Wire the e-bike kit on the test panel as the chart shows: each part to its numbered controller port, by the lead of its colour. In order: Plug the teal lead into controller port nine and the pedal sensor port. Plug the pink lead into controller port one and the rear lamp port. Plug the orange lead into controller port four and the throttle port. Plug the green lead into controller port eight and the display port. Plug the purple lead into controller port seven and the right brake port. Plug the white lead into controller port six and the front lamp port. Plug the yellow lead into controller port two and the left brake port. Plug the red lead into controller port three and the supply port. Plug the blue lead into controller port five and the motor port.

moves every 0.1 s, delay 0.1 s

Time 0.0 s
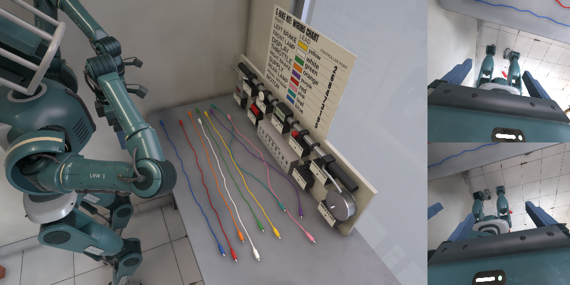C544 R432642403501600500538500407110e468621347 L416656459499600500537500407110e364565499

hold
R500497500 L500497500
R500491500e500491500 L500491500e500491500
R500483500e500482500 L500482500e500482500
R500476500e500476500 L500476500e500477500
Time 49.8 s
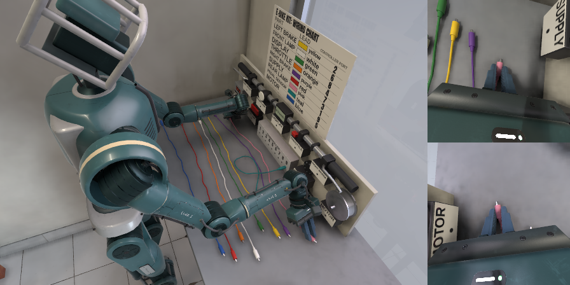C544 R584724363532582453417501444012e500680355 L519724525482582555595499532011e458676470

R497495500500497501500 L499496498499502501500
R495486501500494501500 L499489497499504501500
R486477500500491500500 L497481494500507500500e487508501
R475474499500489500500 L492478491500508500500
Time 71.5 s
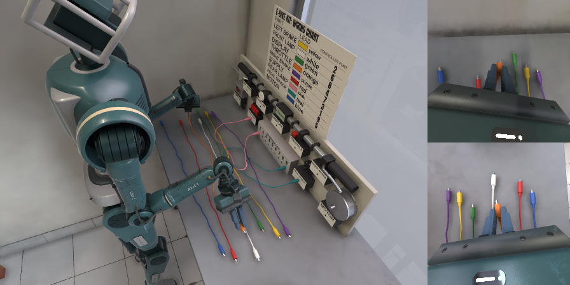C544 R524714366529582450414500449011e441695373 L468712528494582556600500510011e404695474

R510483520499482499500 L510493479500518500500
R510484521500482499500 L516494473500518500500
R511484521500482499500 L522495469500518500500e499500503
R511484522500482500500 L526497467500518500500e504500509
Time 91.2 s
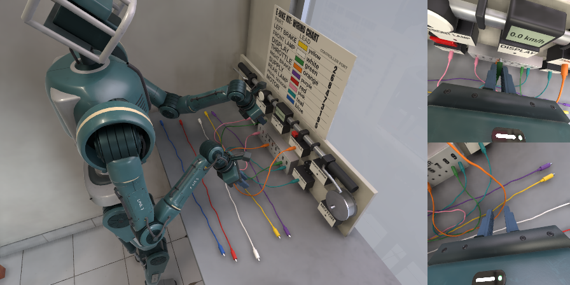C544 R530702403557582507512500401023e451693356 L550682467554582521537500407011e457671478

hold
hold
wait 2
L503501494
L506502488e506493499
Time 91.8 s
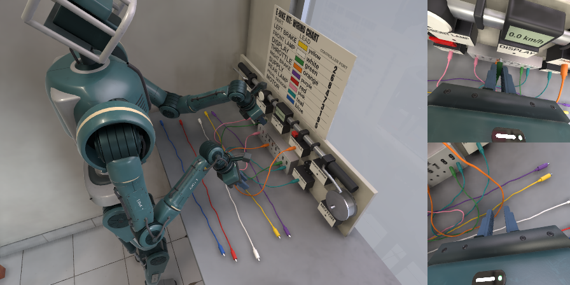C544 R530701403557582507512500401023e451693355 L550682467553582521537500407011e457671478

L509502485e509490501
L509502488e509490499
L509504492500500500500e507492499
L509504497e506492502
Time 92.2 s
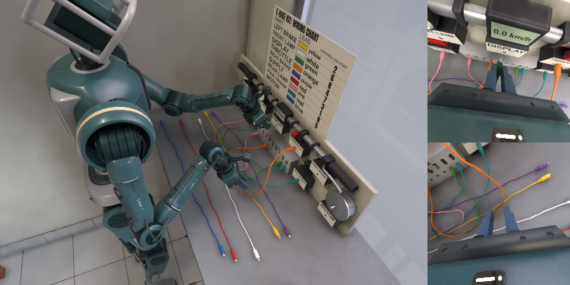C544 R530702403557582507512500401023e451693355 L553683462553582521537500407011e460667477

L507503501e505494505
L505500502e505494505
L504500503e504496503
L505500502e503496501
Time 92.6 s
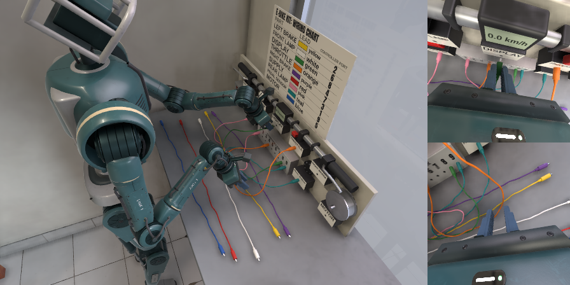C544 R530702403557582507512500401023e451693355 L556684461553582521537500407011e462665479

L505500502
L505499502
L506500503
L508500504
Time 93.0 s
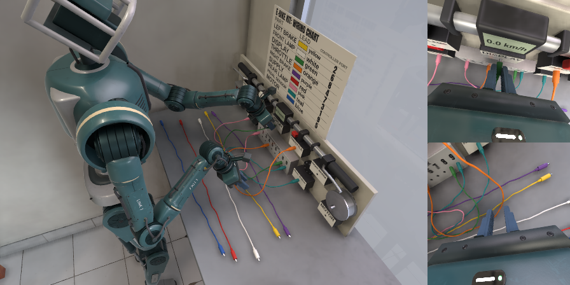C544 R530701403557582507512500401023e451693355 L558684462553582521537500407011e464663479

L509500504
R501501500 L510500505
L509500504
hold
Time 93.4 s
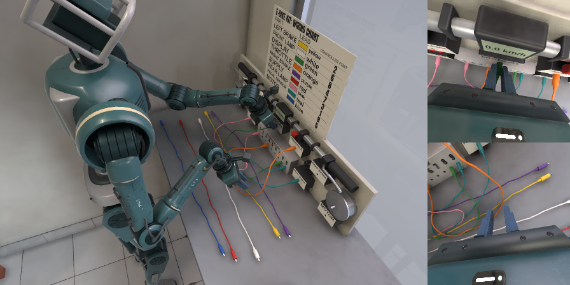C544 R530701403557582507512500401023e451693355 L560684463552583521537500407011e465661478

hold
L504499503
L502499502
L500500501
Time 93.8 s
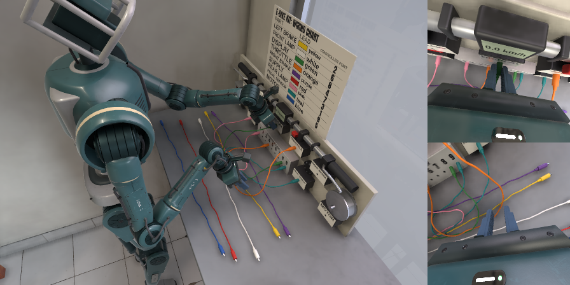C544 R530701403557582507512500401023e451693355 L560684463552583521537500407011e465661478

L498500500
hold
hold
L498499500
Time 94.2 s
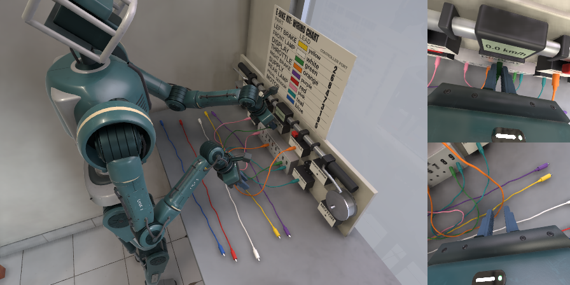C544 R530702403557582507512500401023e451693355 L560684463554582521537500407011e464662479

hold
L498499500500499501515
L498499500500499500508
L500499500
hold
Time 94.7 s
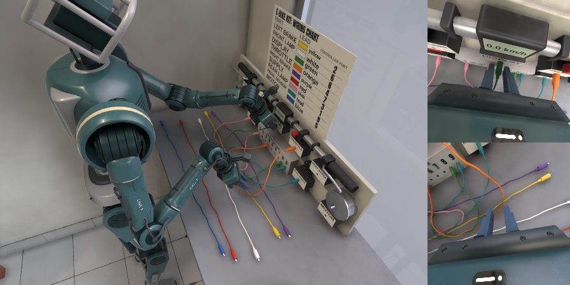C544 R530702403557582507512500401023e451693355 L559684463553582521537500407019e464662479

R500500499500501500500 L501499500
R501500497500503500500 L496494498
R502501494500505500500 L489487497
R503501490500507500500 L480485500500497500500
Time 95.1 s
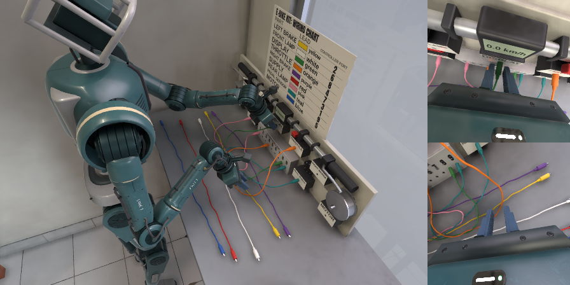C544 R530702402557582506510500401023e451693355 L559683462554582522537500407019e464662479

R504502488500509500500 L474486507500493501504
R504502486500511500500 L469495519500490501500
R505502485500512500500 L467504529500490500500
R505501485500512500500 L464511536500492500500
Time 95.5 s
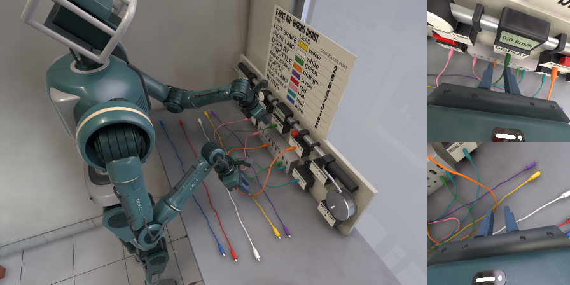C544 R532702397557582499498500400023e450693357 L549678465551582526545500411023e461667481

R505501485499512500500 L463512538500495500500e471523529
R505502484499512500500 L461512540501494500500
R505502484500512500500 L461512540501490500500
R505502484500513499500 L462513540502486499500
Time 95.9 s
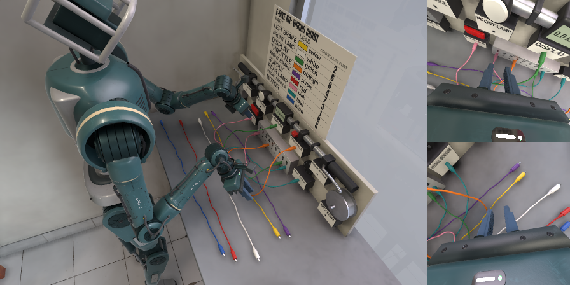C544 R533703392556582490483500402023e450694359 L535681479550581530552500414023e449677492

R505502484500513500500 L463514541502484498500
R505502484500512500500 L467516539503483498500
R505501485500512500500 L472517537503482498500
R505501485500512500500 L478518532503481498500
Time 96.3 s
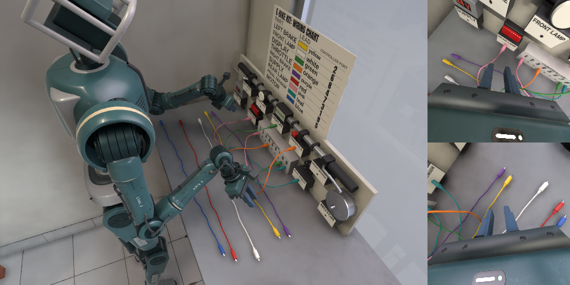C544 R536704384553582479463500407023e451694361 L518688497544579543570500428023e435683498

R506501486499512500500 L482518528503481498500
R507501487499512500500 L486517524503481498500
R507501488500513500500 L488516521503482498500
R508499489500513500500 L491514518503482499500e500501498
